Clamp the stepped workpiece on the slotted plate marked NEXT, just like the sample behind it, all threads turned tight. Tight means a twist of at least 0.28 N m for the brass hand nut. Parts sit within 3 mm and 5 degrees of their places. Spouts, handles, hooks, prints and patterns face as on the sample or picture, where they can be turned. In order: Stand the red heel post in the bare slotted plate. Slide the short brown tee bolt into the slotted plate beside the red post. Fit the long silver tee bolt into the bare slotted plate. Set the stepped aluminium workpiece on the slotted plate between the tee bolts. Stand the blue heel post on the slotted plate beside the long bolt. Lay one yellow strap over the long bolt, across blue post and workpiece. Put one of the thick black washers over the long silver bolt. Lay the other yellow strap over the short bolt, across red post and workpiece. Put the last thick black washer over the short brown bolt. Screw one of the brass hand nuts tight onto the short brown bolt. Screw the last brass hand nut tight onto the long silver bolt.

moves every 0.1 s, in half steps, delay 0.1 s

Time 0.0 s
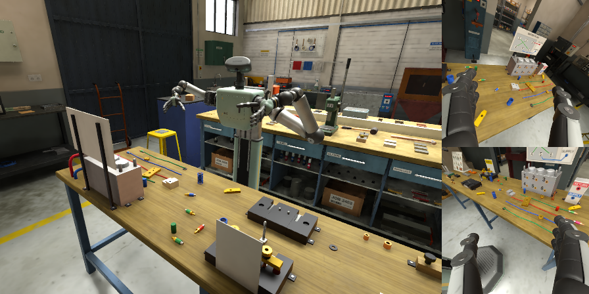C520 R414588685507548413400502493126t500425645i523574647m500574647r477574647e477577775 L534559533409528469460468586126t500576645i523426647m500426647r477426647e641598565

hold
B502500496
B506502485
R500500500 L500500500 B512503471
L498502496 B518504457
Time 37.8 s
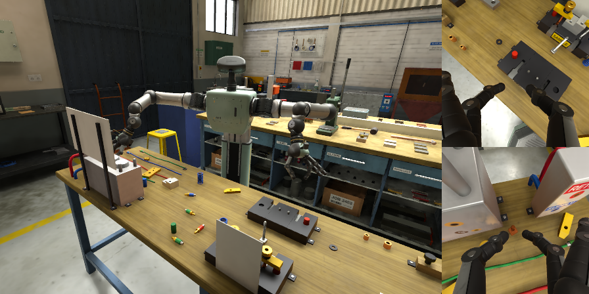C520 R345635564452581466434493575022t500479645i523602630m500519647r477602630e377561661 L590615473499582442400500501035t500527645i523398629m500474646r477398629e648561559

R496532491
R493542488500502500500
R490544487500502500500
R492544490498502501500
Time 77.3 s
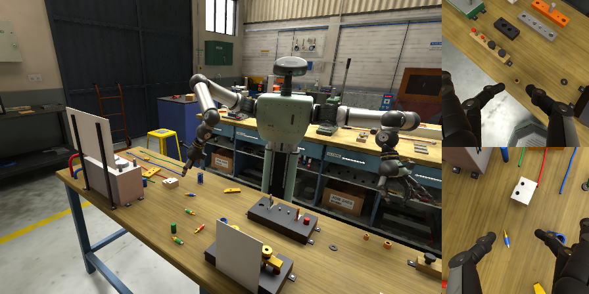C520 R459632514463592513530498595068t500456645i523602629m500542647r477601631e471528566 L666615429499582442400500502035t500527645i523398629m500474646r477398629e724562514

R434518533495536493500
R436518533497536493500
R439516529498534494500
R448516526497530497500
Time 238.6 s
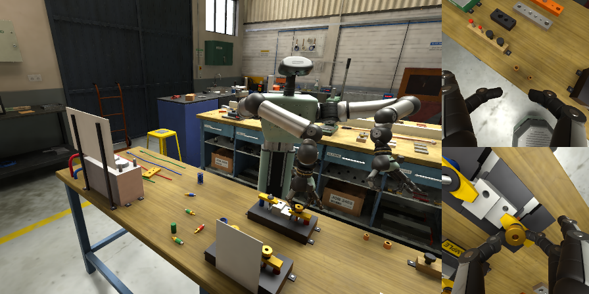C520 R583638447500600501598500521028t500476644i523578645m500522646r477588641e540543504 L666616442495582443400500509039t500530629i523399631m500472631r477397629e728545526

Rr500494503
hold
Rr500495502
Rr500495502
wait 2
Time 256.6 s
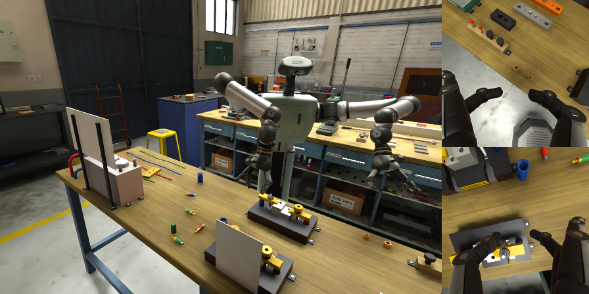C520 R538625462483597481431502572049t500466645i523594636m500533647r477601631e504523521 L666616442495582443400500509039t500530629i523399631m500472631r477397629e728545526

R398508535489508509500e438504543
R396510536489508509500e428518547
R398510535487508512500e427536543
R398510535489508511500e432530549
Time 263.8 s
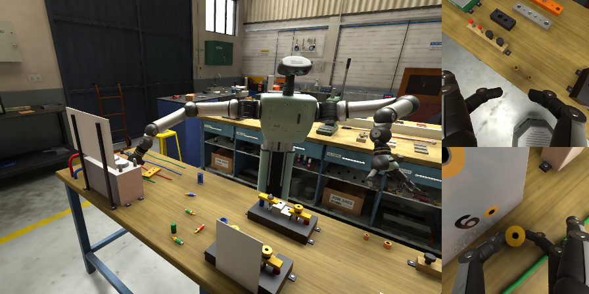C520 R363659550443581487474497596028t500476644i523589640m500522646r477587641e456572607 L666615442495582443400500509039t500530629i523399631m500472631r477397629e728545526

R519454492500496500500i500496502r500498501
R539440480500492500500i500500499r500497502
R560442467500486500500i500499500r500496502
R577458456500480500500i500496502r500498501
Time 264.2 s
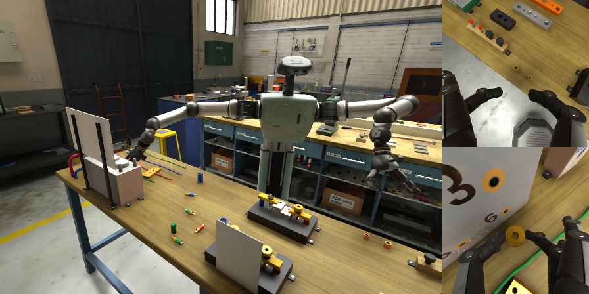C520 R368648547443581484470497595028t500476644i523585642m500522646r477583643e457571612 L666615442495582443400500509039t500530629i523399631m500472631r477397629e728545526

R585470450500478500500i500494503e509508529
R588474447500478500500r500499500e508512519
R588474447500478500500
R588474447499478498500i500497501r500498501
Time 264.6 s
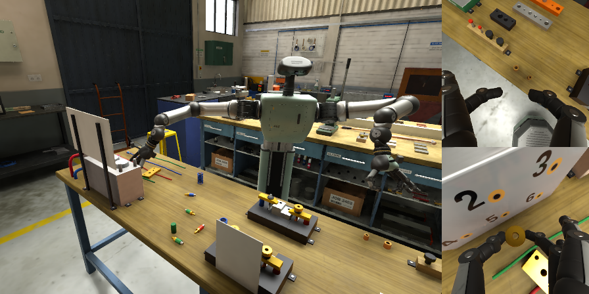C520 R387642535446581475454497589028t500476644i523580644m500522646r477581644e459573618 L666615442495582443400500509039t500530629i523399631m500472631r477397629e728545526

R591474448499478498500r500497501
R588472447500478500500e498504494
R587474447500478500500
R587476449499478498500
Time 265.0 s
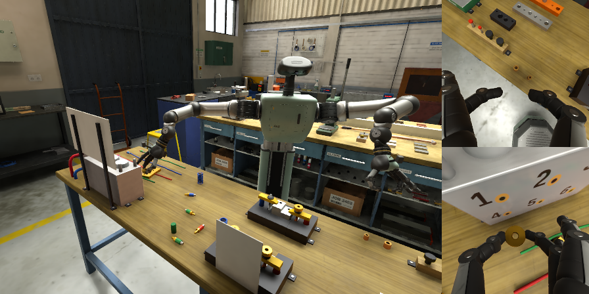C520 R404638524451581468442497581028t500476644i523577645m500522646r477578645e460573619 L666615442495582443400500509039t500530629i523399631m500472631r477397629e728545526

R591476452500478500500
R593478452500478500500
R593478452499478498500e489494474
R592480456499478498500e491496471
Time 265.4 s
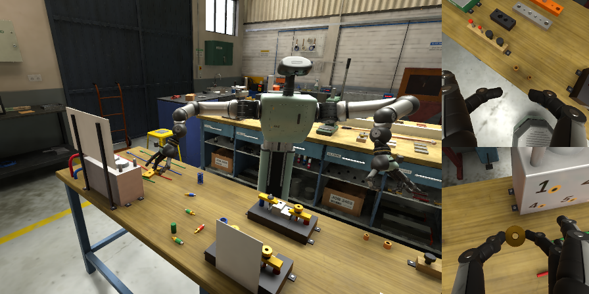C520 R427632511458581459427497569028t500476644i523577645m500522646r477577645e458571615 L666615442495582443400500509039t500530629i523399631m500472631r477397629e728545526

R595480457500478500500e491494463
R596482459500478500500e489492461
R597482458500478500500
R599486462500480500500
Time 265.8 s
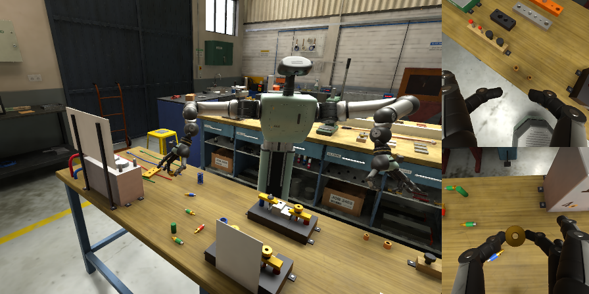C520 R448629502465581453417497556028t500476644i523577645m500522646r477577645e456570608 L666616442495582443400500509039t500530629i523399631m500472631r477397629e728545526

R599486462500480500500
R599488466500478500500
R601490467500478500500
R599490468499480498500
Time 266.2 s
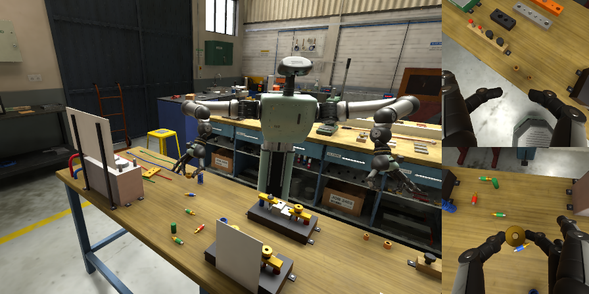C520 R470627493473581448409497542028t500476644i523577645m500522646r477577645e454566596 L666616442495582443400500509039t500530629i523399631m500472631r477397629e728545526

R600492470499480498500
R602494474500480500500e507476422
R603494473500480500500
R602494474500480500500
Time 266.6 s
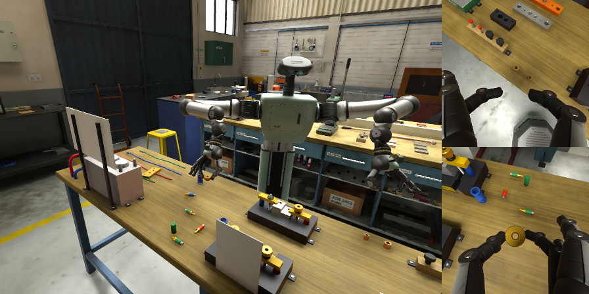C520 R492625486482581444404497527028t500476644i523577645m500522646r477577645e454562580 L666615442495582443400500509039t500530629i523399631m500472631r477397629e728545526

R602496476500480500500
R602494476500480500500
R602494476499480498500e534472413
R604496475499480498500e545458410
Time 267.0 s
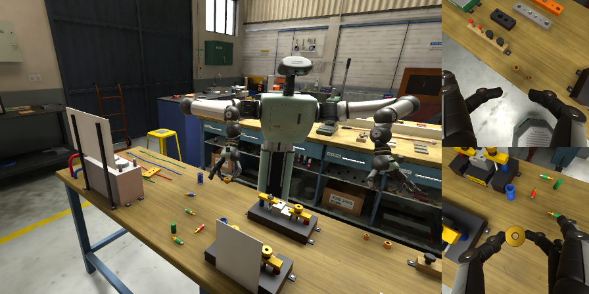C520 R515625480490581442401497513028t500476644i523577645m500522646r477577645e459557560 L666616442495582443400500509039t500530629i523399631m500472631r477397629e728545526

R604494475500480500500e549458413
R602494476500480500500
R595496479500480500500
R586496482499482498500
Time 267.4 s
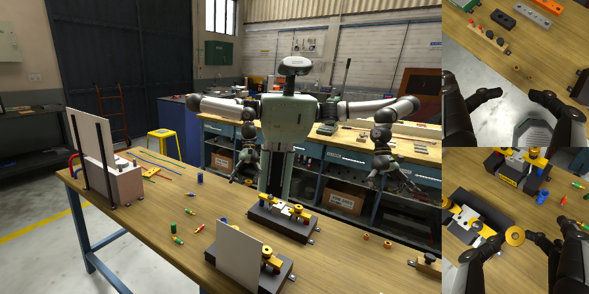C520 R538624474499581442400497497028t500476644i523577645m500522646r477577645e470549541 L666616442495582443400500508039t500530629i523399631m500472631r477397629e728545526

R568496485499486498500
R548498491500490500500
R530500494
R516504498499498498500
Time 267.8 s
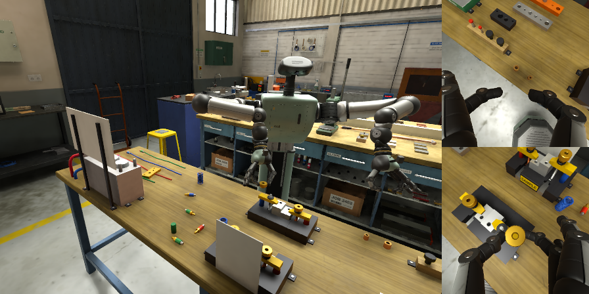C520 R551624471504581442401497488028t500476644i523577645m500522646r477577645e479548530 L666616442495582443400500509039t500530629i523399631m500472631r477397629e728545526

R507506501497498499500
R499506503
hold
R499500503500500500500
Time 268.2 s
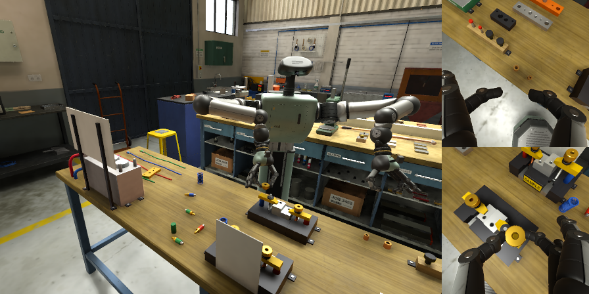C520 R553626471505581441401497487028t500476644i523577645m500522646r477577645e480549528 L666616442495582443400500509039t500530629i523399631m500472631r477397629e728545526

hold
hold
hold
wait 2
R497498503
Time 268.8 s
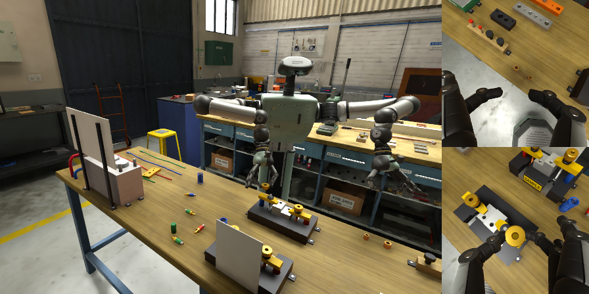C520 R553626471505581441401497487028t500476644i523577645m500522646r477577645e480549528 L666616442495582443400500509039t500530629i523399631m500472631r477397629e728545526

R494498502
hold
R499498503
hold
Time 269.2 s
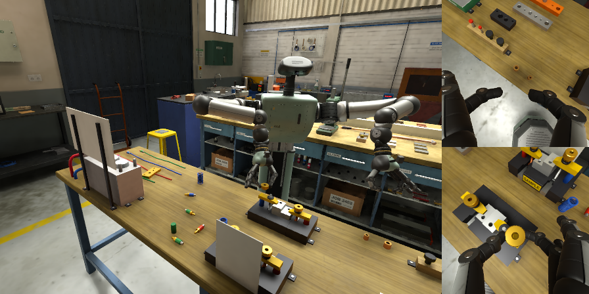C520 R552626471505581441401497487028t500476644i523577645m500522646r477577645e479549528 L666616442495582443400500509039t500530629i523399631m500472631r477397629e728545526

R503500501
R515502494502500499500e519496484
R527506487e532496472
R531512485e530500473
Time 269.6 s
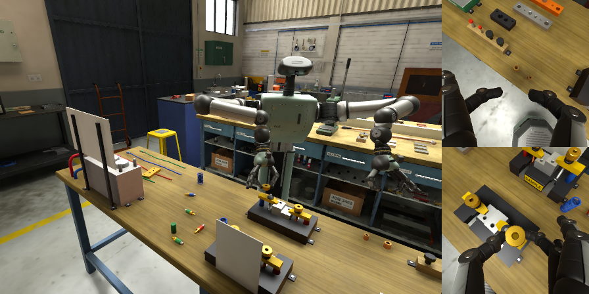C520 R554627469505581442401497487028t500476644i523577645m500522646r477577645e481549527 L666615442495582443400500509039t500530629i523399631m500472631r477397629e728545526

R527516487e525506477
R515516494e516510485
R504514500e507514491
R499514503
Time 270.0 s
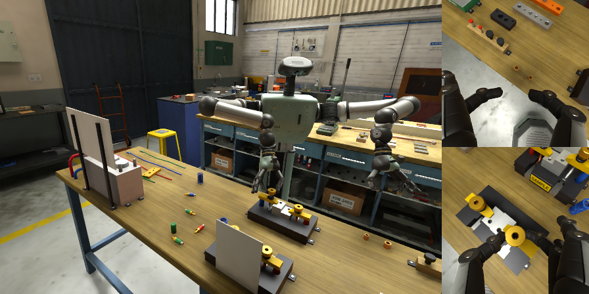C520 R559631467505582442401497487028t500476644i523577645m500522646r477577645e487550522 L666616442495582443400500509039t500530629i523399631m500472631r477397629e728545526

R497512503
R497508503502500499500
hold
hold
